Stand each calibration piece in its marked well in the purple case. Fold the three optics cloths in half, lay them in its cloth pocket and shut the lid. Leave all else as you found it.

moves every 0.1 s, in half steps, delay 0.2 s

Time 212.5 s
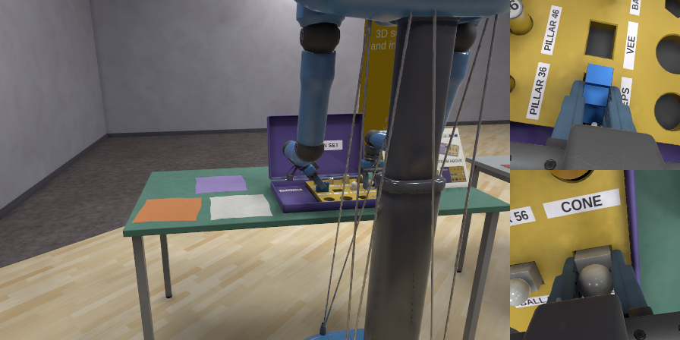C517 R630642647500600500599500513034e650572570 L575637639563577508513500401024e545572557

L500506500
L499508498
L499508498
L500506500
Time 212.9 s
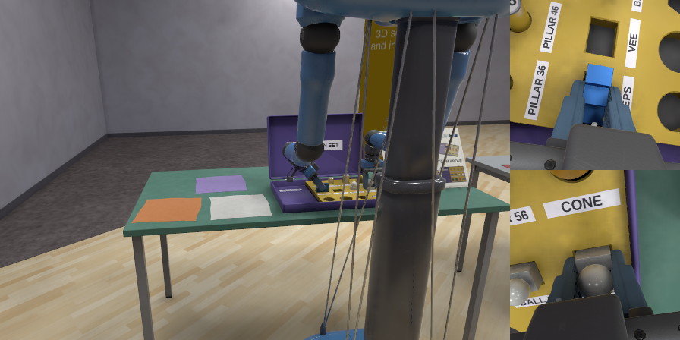C517 R630642647500600500599500513034e650572570 L575639640563577508513500401024e545572558

L500506500500500500500
hold
hold
R500500500500498500510 L500502500500500500514
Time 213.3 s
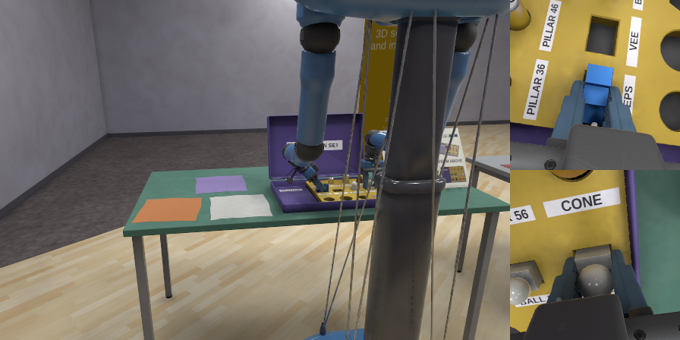C517 R630642647500600500599500513034e650572570 L574640640564577509513500401024e545572558

R500500500500498500507 L500500500
hold
L500498497
L500498497
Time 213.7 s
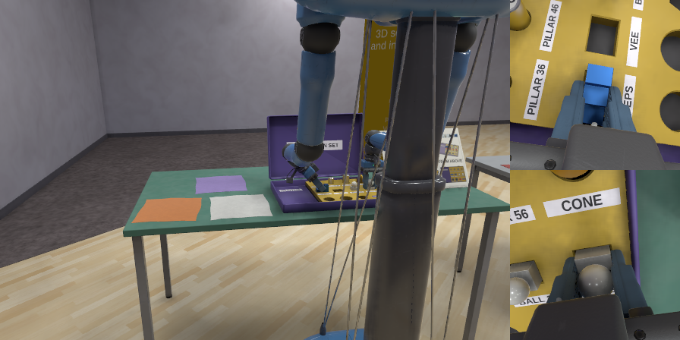C517 R630642647500600500599500514034e650572570 L574640640564577509513500401028e545572558

hold
hold
hold
R500486500 L486478498500500500503
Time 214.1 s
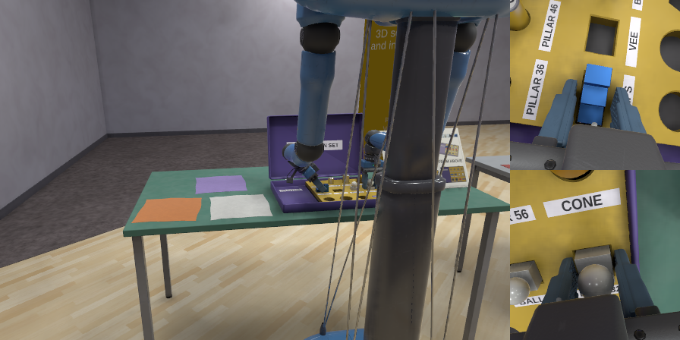C517 R630642647500600500599500514041e650572570 L575639639564577509513500401038e545572558

R500470500 L472454495500498500505
R499456498500502500503 L465444496498494501500
R500448497500502500505 L464448494495490503500
R500448497 L474466494492482506500
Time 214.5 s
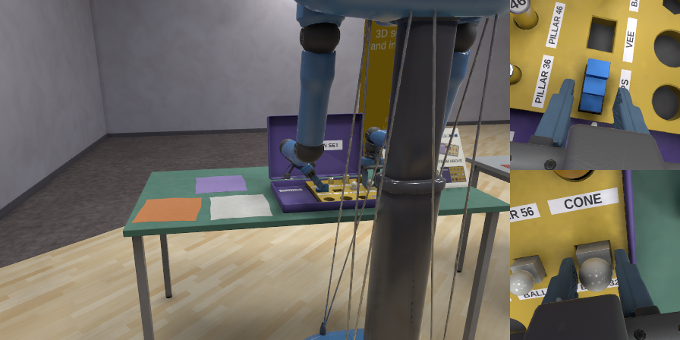C517 R630637647500600500599500514041e650573569 L570633639563577509515500401043e545573556

R502452496500496500508 L483484497489472508500
R503460490499490498500 L486492498487470509500
R507466485497484500509 L486494498487470509503
R508470484498482501500 L488494497487468509500
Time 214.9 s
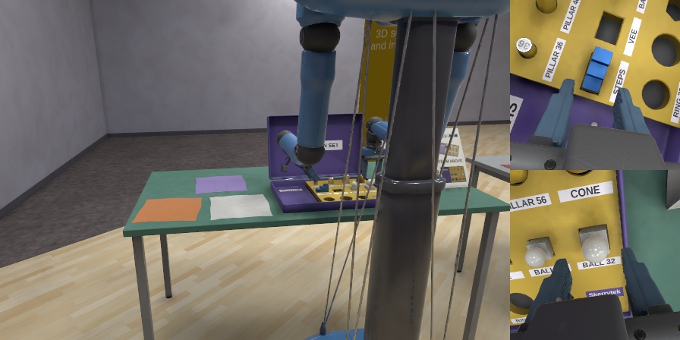C517 R630626646500600501599500515054e650573569 L565627638557581514531495405043e545573552

R507472485500482500503 L488494497487468509505
R505478487500484500500 L488494497487470509500
R503486490500490500500 L487494495487470509505
R501494494 L485494496487470509500
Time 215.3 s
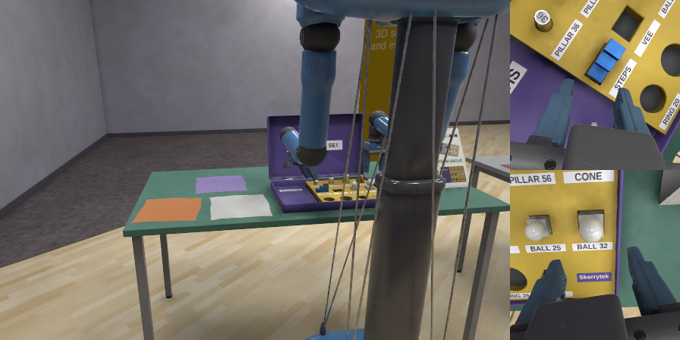C517 R631619643500600500596500529066e651573566 L562625637547586518553489416048e546574548

R499498498500498500500 L486494498489470508500
R500500500 L488494497489470508500
L487492495487468509503
L485492493487468509500
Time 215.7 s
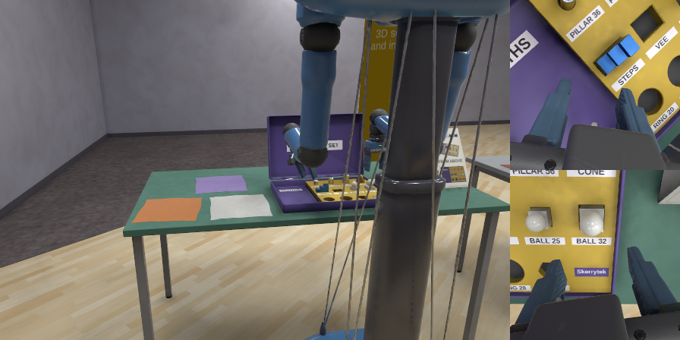C517 R632618642500600500595500532066e651573565 L559624637537591520572486432049e547574546

L485492493487470509500
L487494495487470509500
L487494495487470509500
L485494493487470509500
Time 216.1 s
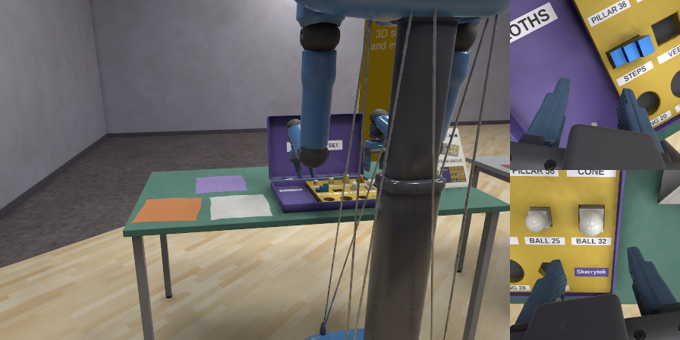C517 R632618642500600500595500532066e651573565 L555622635525595518587486454052e547574545

L487492495487470509504
L488492494487470509500
L487492492487470509505
L487492492487470509500
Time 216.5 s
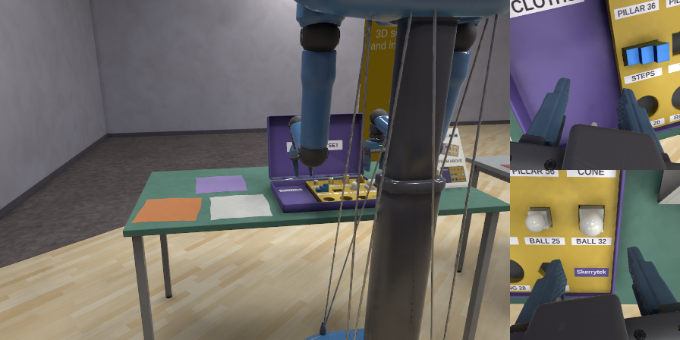C517 R632618642500600500595500532066e651573565 L552621634514598513597489477052e547574547

L485492493487470509500
L487492492489470508500
L490494493489474508500
L491496494490480507500
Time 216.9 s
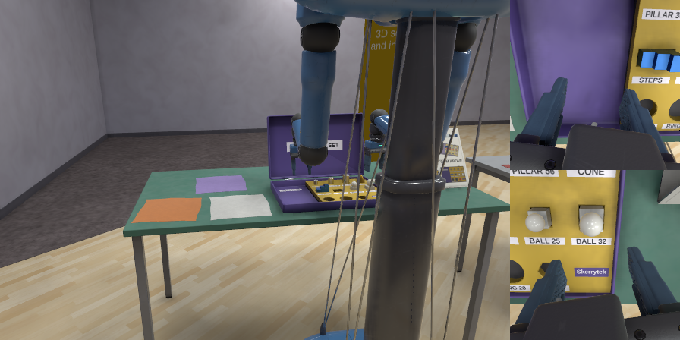C517 R632618642500600500595500532066e651573565 L549619632505600506600495501057e547574550

L493496497493486505500
L496496498497492502500
hold
hold
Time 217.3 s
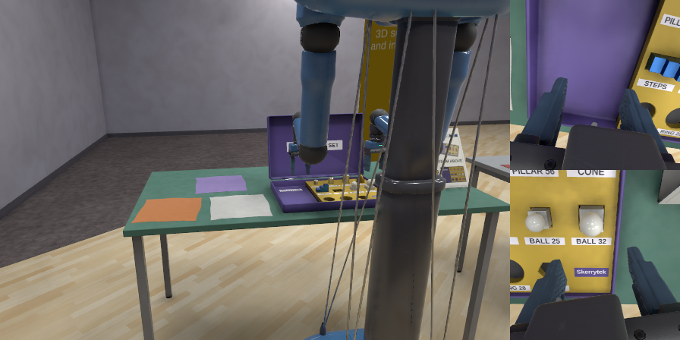C517 R632618642500600500595500532066e651573565 L547618632500600500599500515057e547573553

L502500499
B500502500
B500506500
B499510500
B499514500
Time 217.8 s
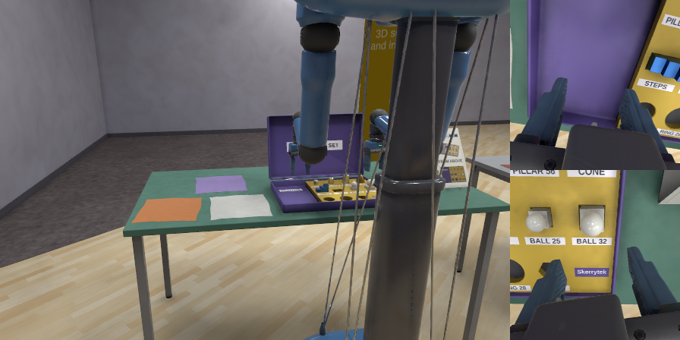C517 R631618642499600500595501532066e651573565 L547618631500600500599500516057e547573553

B498518500
B498522500
B498526500
B498529501
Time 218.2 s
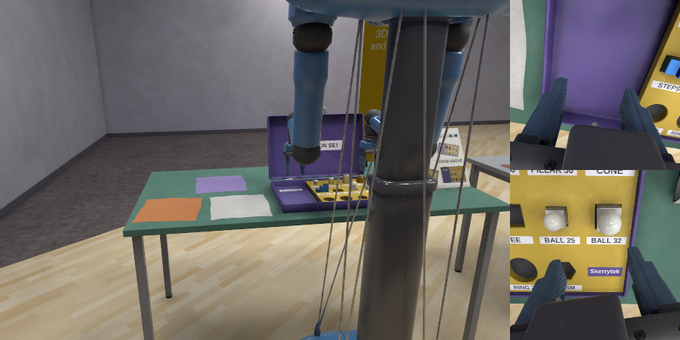C517 R625618640499600500595501532066e645573564 L540618630500600500599500516057e541573552

B497533501
B497536500
B497539500
B497542501
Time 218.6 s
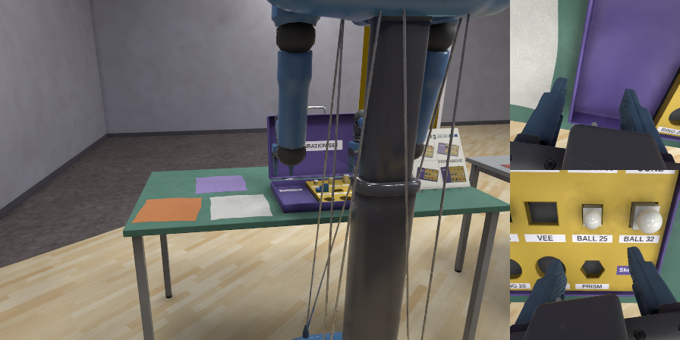C517 R611618638499600500595501532066e632573561 L527618627500600500599500516057e529573549

B497546500
B496548500
B496550501
B496552501
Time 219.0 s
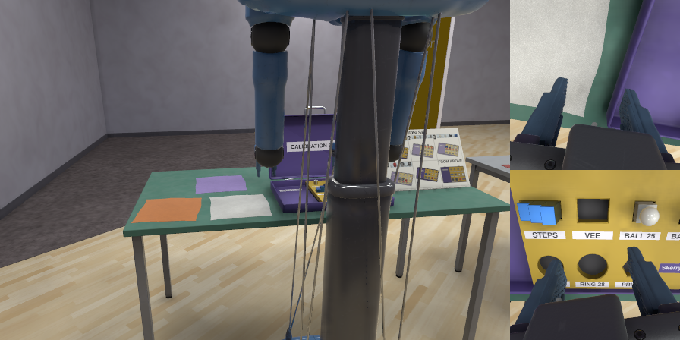C517 R592618634499600500595501532066e614573558 L508618623500600500599500516057e510573545

B496555500
B496556500
B496557500
B495558501
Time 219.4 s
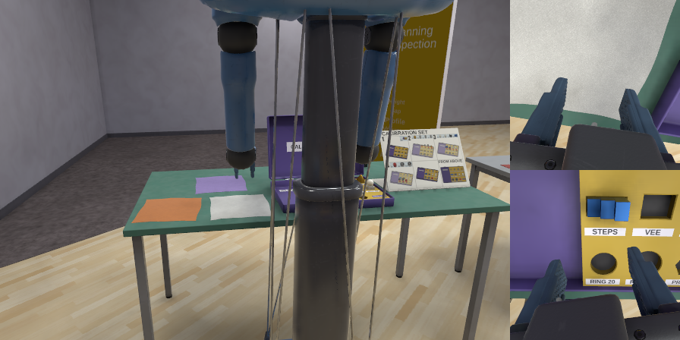C517 R568618629499600500595501532066e591573553 L484618618500600500599500516057e487573540

B495559501
B495560500
B495561500
B495560501
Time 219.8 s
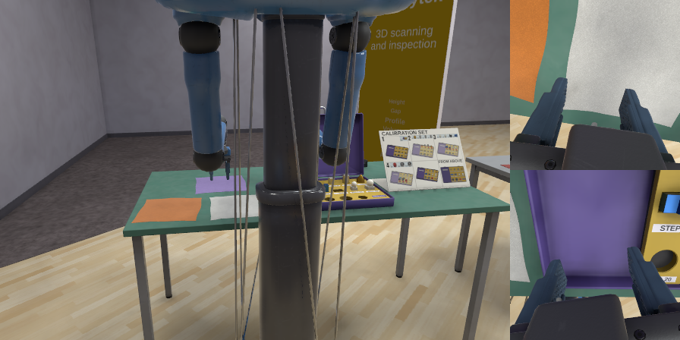C517 R542618624500600500595500533066e565573548 L458618613500600500599500516057e462573535

B496560501
B496560500
B496559500
B495557501
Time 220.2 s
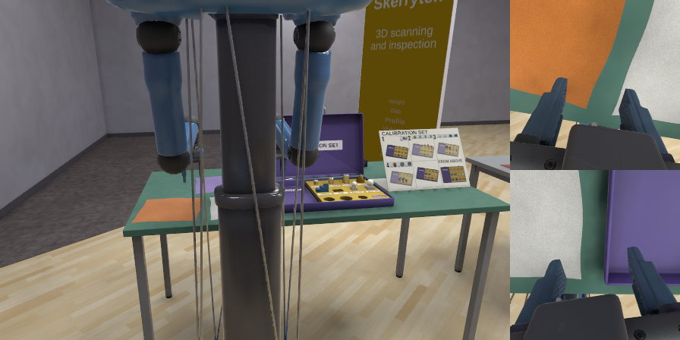C517 R515618618500600500595500533066e538573542 L431618607500600500599500516057e435573529

B495556501
B496555500
B496553500
B496551501
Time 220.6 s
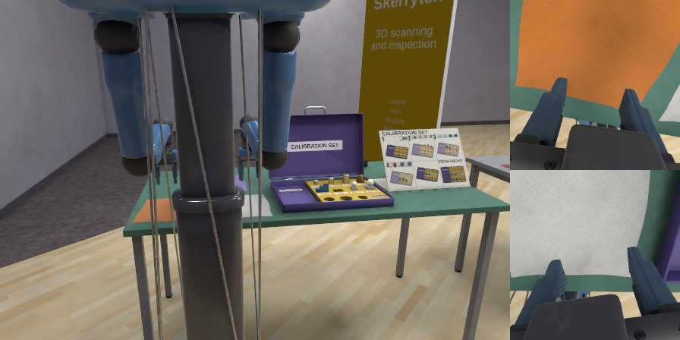C517 R490618613500600500594500533066e513573537 L406618602500600500599500517057e410573524

B496548501
B497546500
B497543500
B497540501
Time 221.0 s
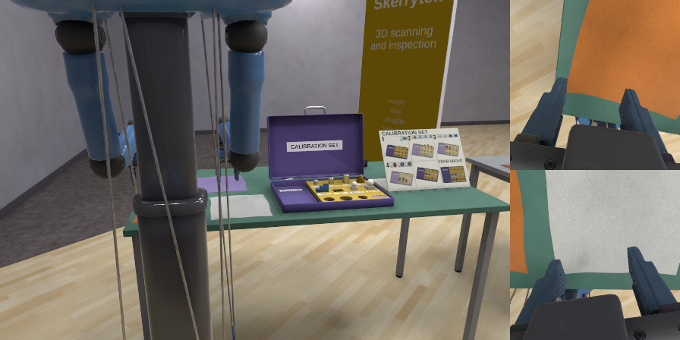C517 R468618608500600500594500533066e490573532 L383618597500600500599500517057e387573519

B497537501
B497534500
B497530500
B498526500
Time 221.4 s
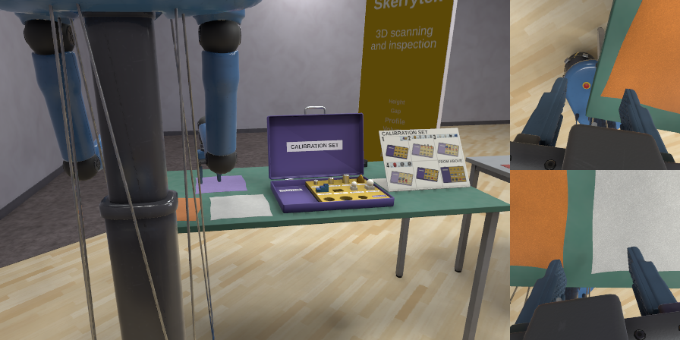C517 R450618605500600500594500533066e472573529 L366618593500600500599500517057e369573515

B499522500
B499519500
B498515500
B499511500
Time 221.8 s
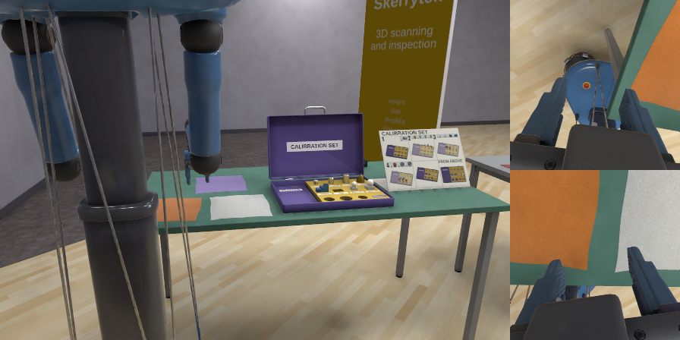C517 R439618602500600500594500533066e461573526 L355618591500600500599500517057e357573513

B500507500
hold
B499502499
B500504497
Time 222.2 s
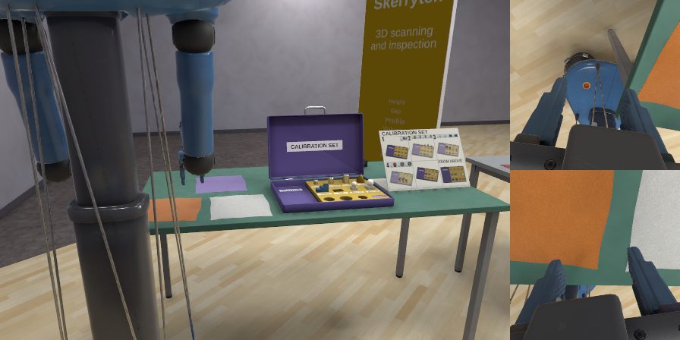C517 R435618601500600500594500533066e455573525 L351618590500600500599500517057e352573512

B500508493
B501512490
B501516487
B501519484
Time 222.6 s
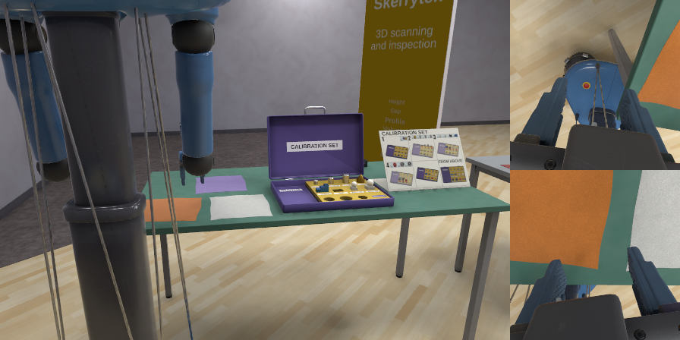C517 R435618601499600500595501532066e454573524 L351618591500600500599500515057e351573512

B500522482
B501525479
B501528476
B502531473
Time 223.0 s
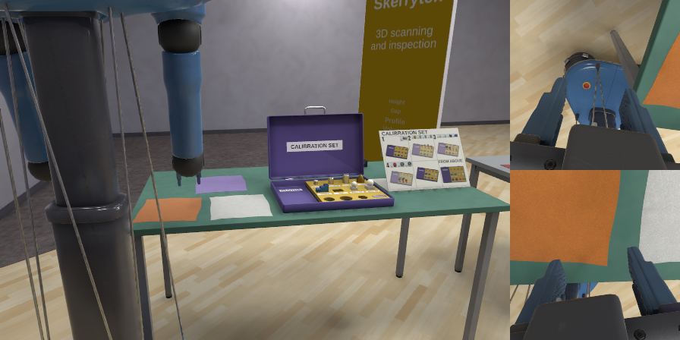C517 R431618598500600500596500527066e448573521 L347618593500600500599500510057e344573514

B502534471
B502538468
B502541466
B503543464
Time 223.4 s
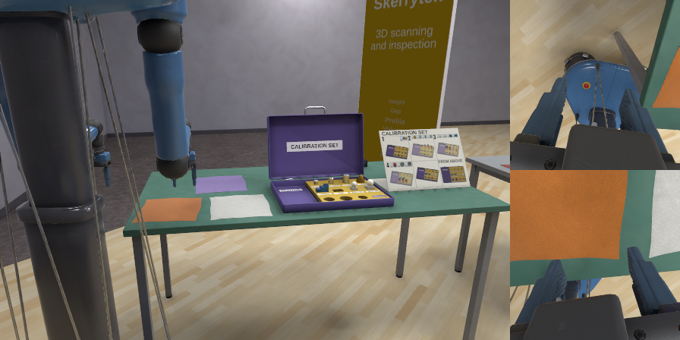C517 R427618595499600500598501518066e437573517 L342618596500600500600500502057e333573518

B503545461
B503547459
B503550458
B503553456
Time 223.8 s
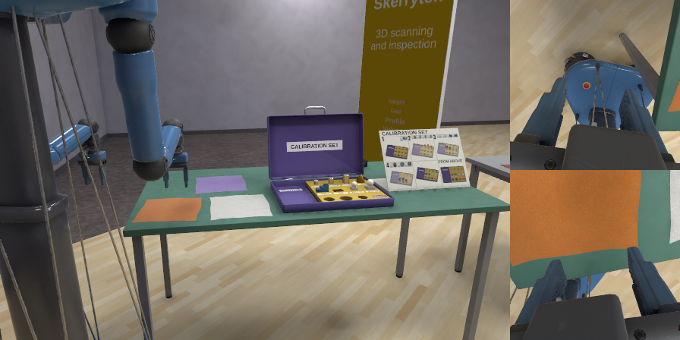C517 R420618591500600500600500507066e421573513 L336618602500600500599500490057e318573525

B503554454
B504556452
B504558451
B504560449
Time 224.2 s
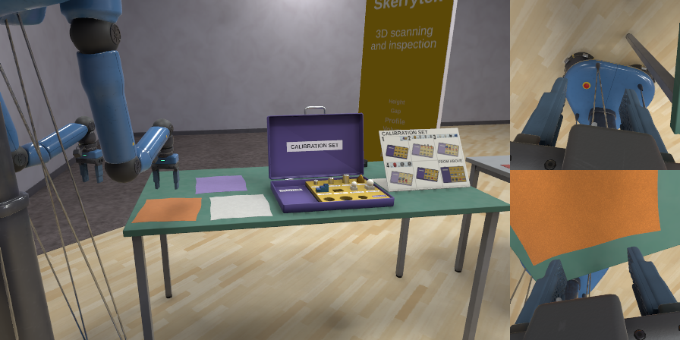C517 R411618587500600500600500493066e402573509 L329618610500600500597500476057e301573536

B505560449
B505561448
B504562447
B504564446
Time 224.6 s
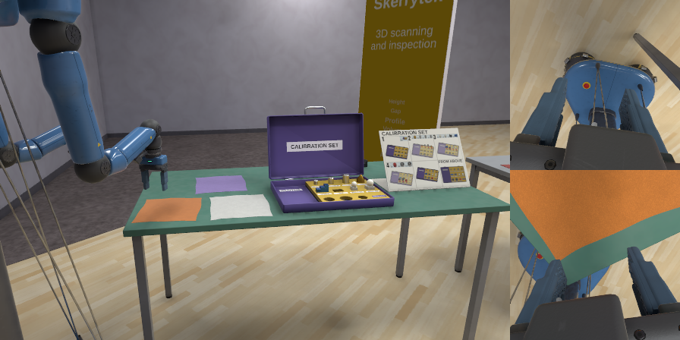C517 R401618585500600500597500477066e379573509 L324618620500600500592500461057e284573552

B505564446
B505564445
B505564446
B505565446
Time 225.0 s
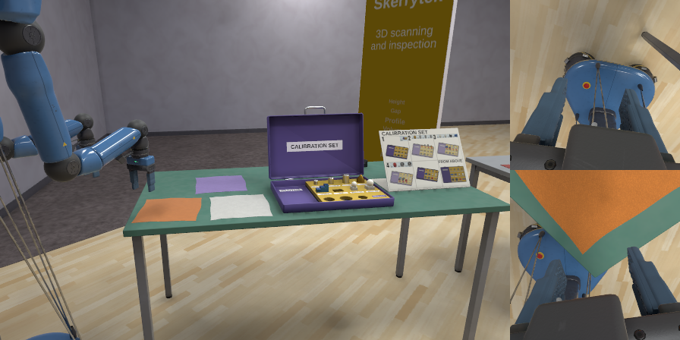C517 R389618584500600500592500461066e356573513 L319618632500600500584500446057e269573571

B505564445
B505564445
B504563447
B504562447
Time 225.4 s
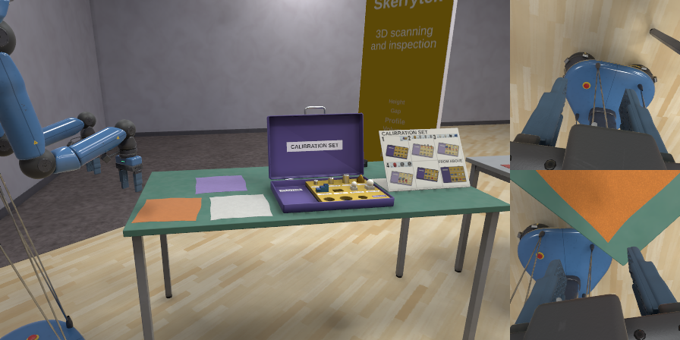C517 R377618585500600500584500446066e332573521 L317618644500600500574500433057e257573593

B505561448
B505560449
B504559450
B504558451
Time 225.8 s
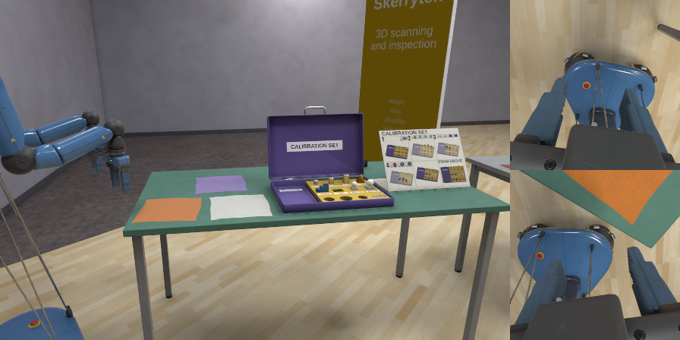C517 R366618588500600501574500433066e311573532 L316618656500600500562500421057e248573615

B504556453
B503554454
B503552456
B503549458
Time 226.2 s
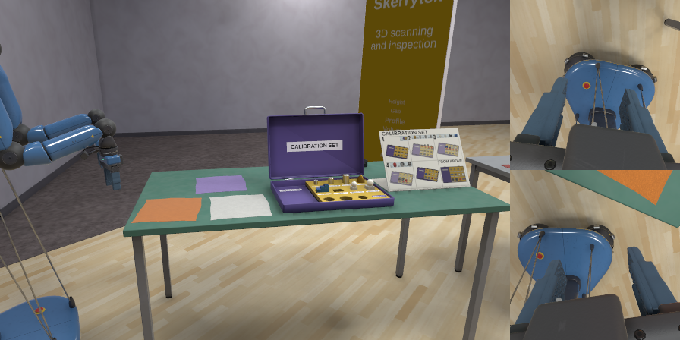C517 R357618592500600500563500422066e294573546 L318618668500600500549500413057e244573637

B503547460
B503545461
B503543464
B502540466
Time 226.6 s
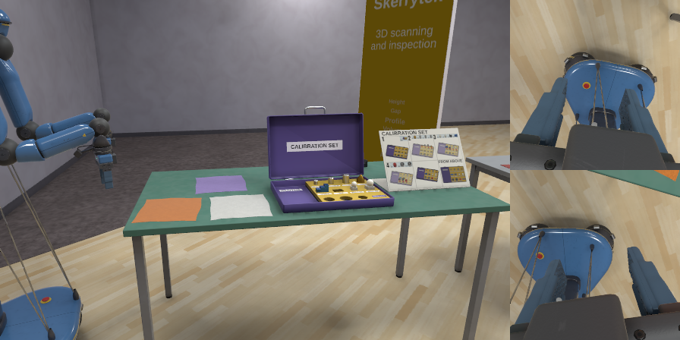C517 R349618597500600500553500415066e281573559 L320618677500600500538500407057e244573657

B501537469
B501534471
B502531474
B502528476
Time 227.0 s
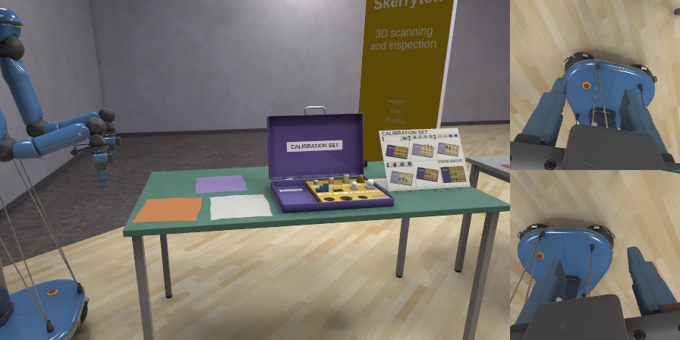C517 R344618602500600500544500410066e271573571 L323618684500600500528500404057e245573672

B501524479
B501521482
B501518485
B500515488
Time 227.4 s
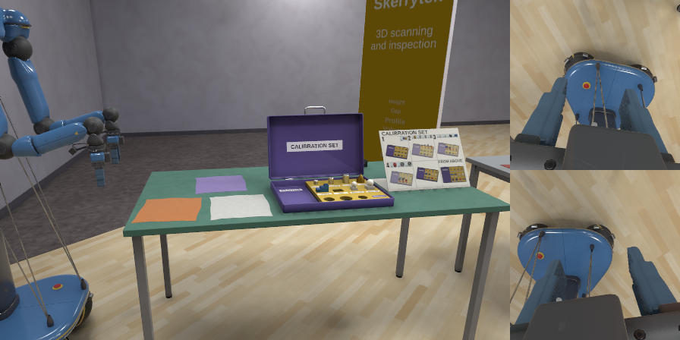C517 R341618605500600500537500407066e266573580 L326618688500600500521500402057e247573683

B500511491
B500508493
hold
B500502498
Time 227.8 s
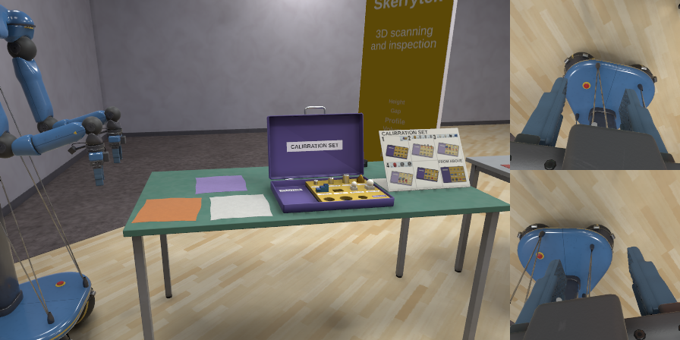C517 R339618607500600500534500406066e263573586 L327618691500600500518500402057e248573689

B500503498
B500506495
B500509492
B500513490
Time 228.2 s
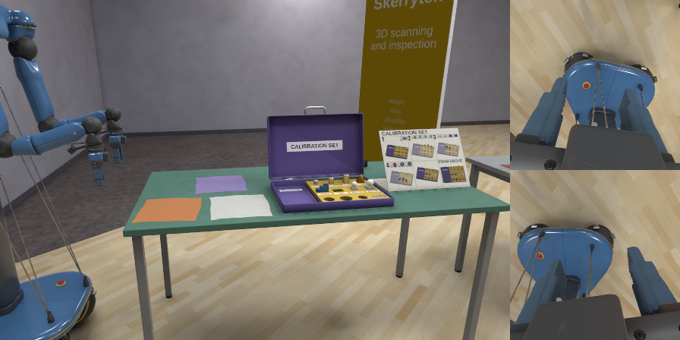C517 R338618607500600501533501406066e262573587 L327618691500600500517500401057e249573690

B500516487
B500519484
B499522482
B499525479
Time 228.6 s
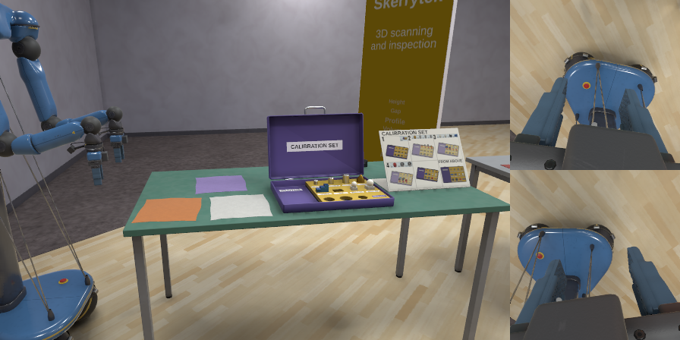C517 R337618609500600500529500404066e260573591 L328618693500600500513500401057e250573694

B500528476
B500531474
B500534472
B500537470
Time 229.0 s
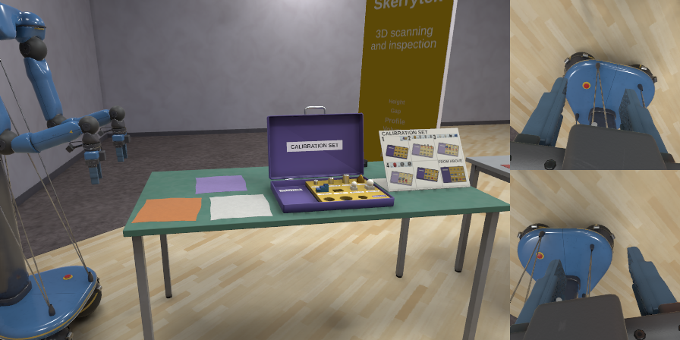C517 R333618612500600501523501403066e256573599 L330618697500600500506500400057e252573703

B500540467
B500542465
B501544463
B501546462
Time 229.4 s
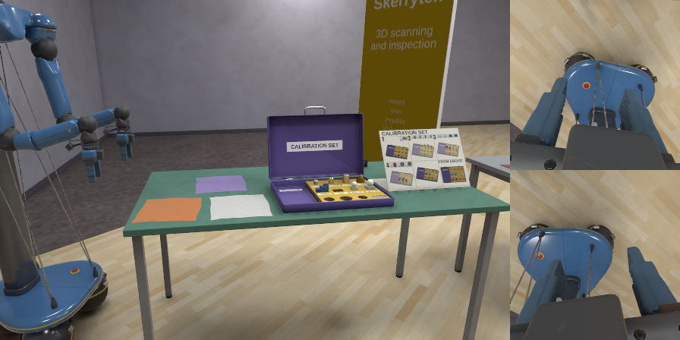C517 R328618619500600501513501401066e250573612 L334618703500600500497500400057e256573717

B500549460
B500551458
B501553456
B501554455
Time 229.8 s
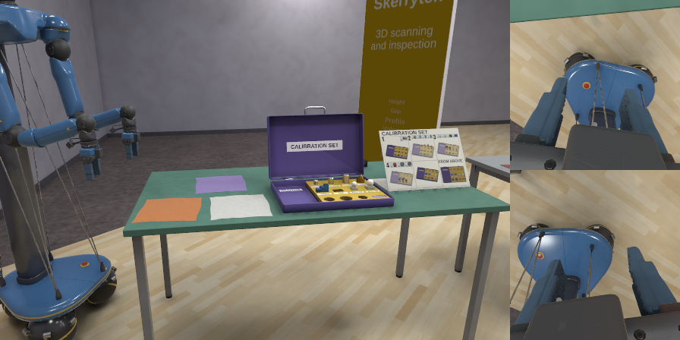C517 R324618627500600501501501400066e246573630 L340618710500600500484500401057e264573732

B501556453
B501558452
B501559451
B501560450
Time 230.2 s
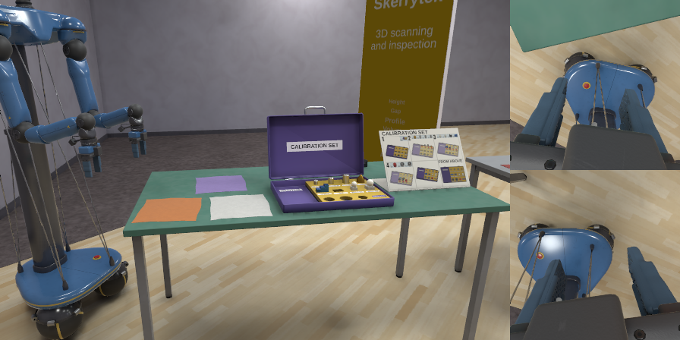C517 R319618637500600500487500401066e242573650 L347618717500600500470500404057e275573749

B501560450
B501562449
B501562448
B502563448
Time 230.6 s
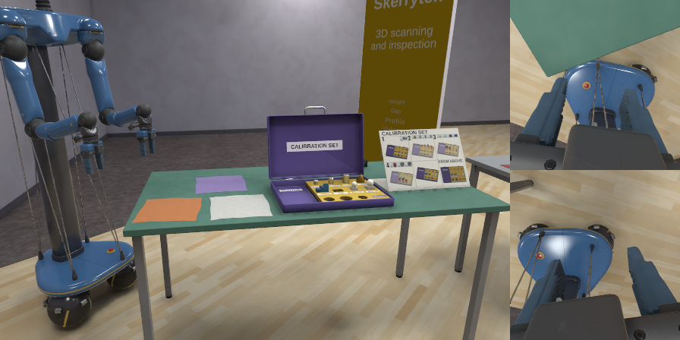C517 R316618648500600500472500404066e243573674 L356618723500600500456500410057e290573767

B502562448
B501563448
B501563447
B501563447
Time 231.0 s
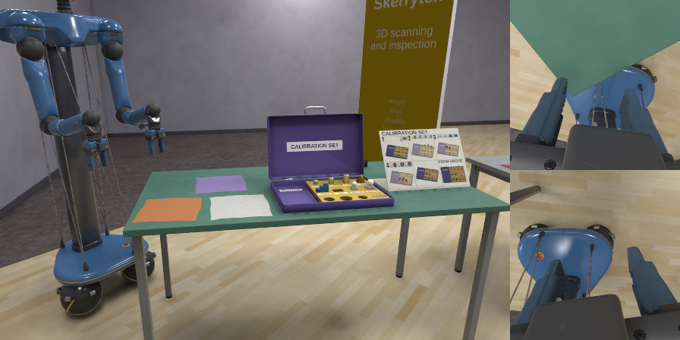C517 R315618661500600500456500410066e247573698 L367618728500600500442500419057e309573781

B501562448
B501562449
L502500499 B502561450
B501560450
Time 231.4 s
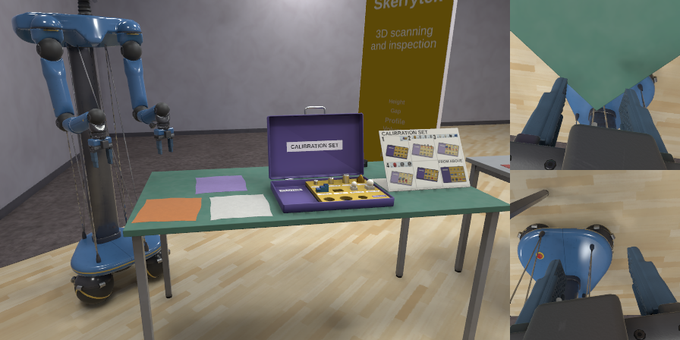C517 R316618673500600500442500418066e254573721 L378618731500600500429500429057e329573793

B501559451
B501558452
B501556453
B501554454
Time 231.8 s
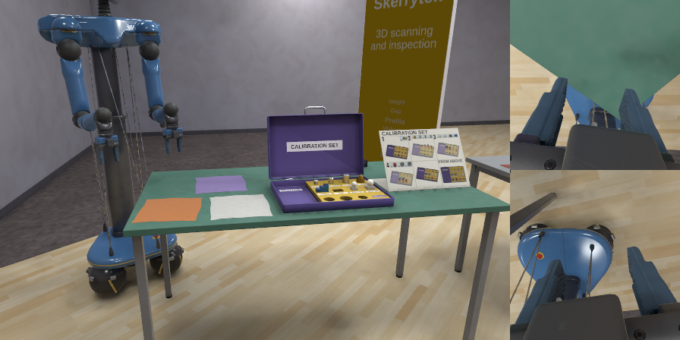C517 R319618685500600500430500428066e265573741 L389618732500600500419500441057e351573801

B501553456
B500552458
B500549459
B501547461
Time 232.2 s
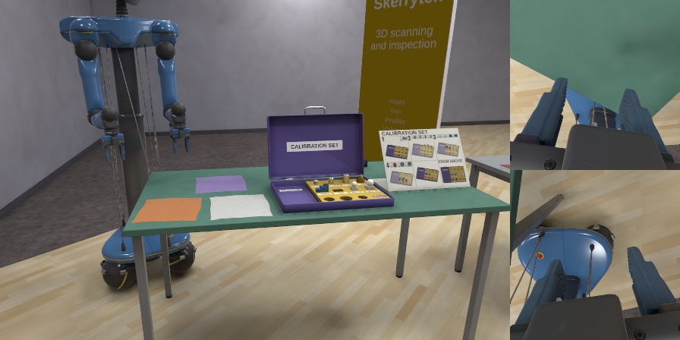C517 R323618695500600500421500439066e278573758 L399618732500600500412500453057e371573806

B501545463
B500542465
B500539467
B500537469
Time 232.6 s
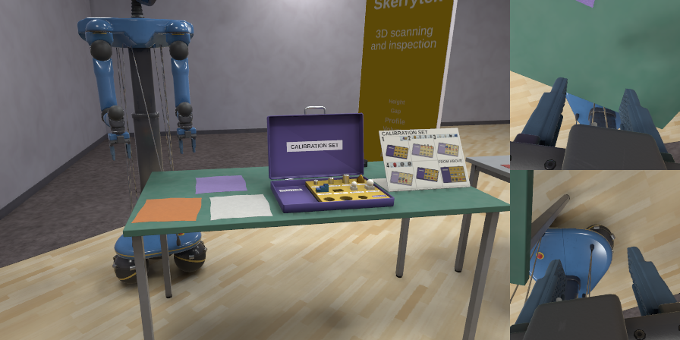C517 R327618703500600500414500449066e291573772 L408618731500600500407500464057e389573807

B500534471
B500532474
B500529476
B499526479
